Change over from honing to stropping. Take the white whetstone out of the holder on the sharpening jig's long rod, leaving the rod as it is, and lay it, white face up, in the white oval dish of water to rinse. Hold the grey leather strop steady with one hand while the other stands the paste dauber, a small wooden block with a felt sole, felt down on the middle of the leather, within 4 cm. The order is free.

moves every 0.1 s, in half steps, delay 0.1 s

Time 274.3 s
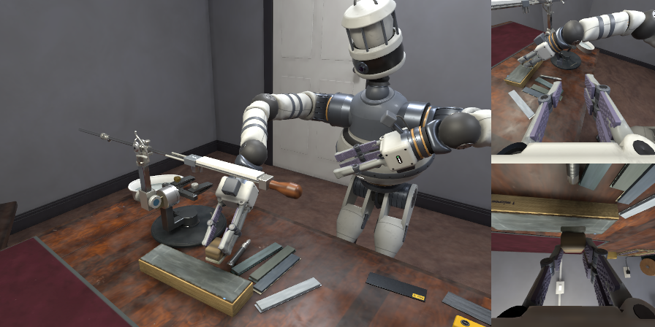C522 R474615413462560430588500452035e512570518 L546584430417546532526483595040e659557430

R450520495493506503500 L415564450499456497500
L414562449500456500500
L414560449500458500500
L414562449500458500500
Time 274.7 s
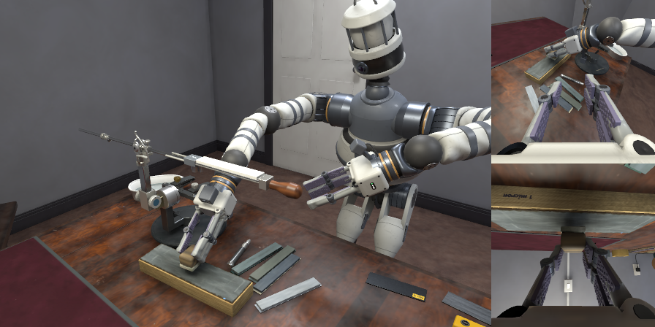C522 R467617412459557429587500450035e514575516 L529597421412547508499481598040e644555430

L415560447500458500500
L413560446502456501500
L413556444503456499500
L413554444501456498500
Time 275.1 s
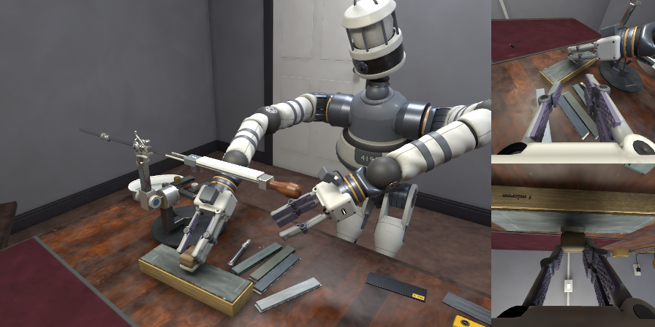C522 R467617412459557429587500450035e514575516 L512609411414548486473479594040e621554436

L414548442500456500500
L417544444500454500500
L429532452500458500500
L444518462499466502500e402566588
